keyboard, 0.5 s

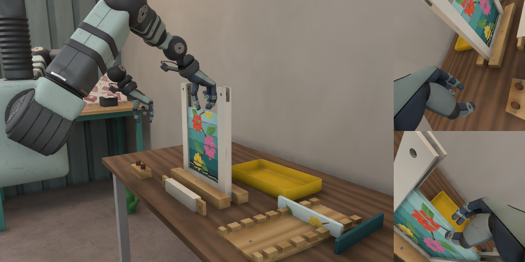R 17 148 1059, 1 100 -1, 87 0 49, 22, tips 12 22 104, 20 57 106, 5 56 105, -9 34 55. L -203 224 1266, -1 100 0, -100 -1 1, 18, tips 13 -18 104, 13 -61 105, 5 -36 62, -8 -34 55. Base. Camera 422, -1 21 98, 100 3 0

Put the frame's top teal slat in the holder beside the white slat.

R> d1 f16 w1 x1 L> s1
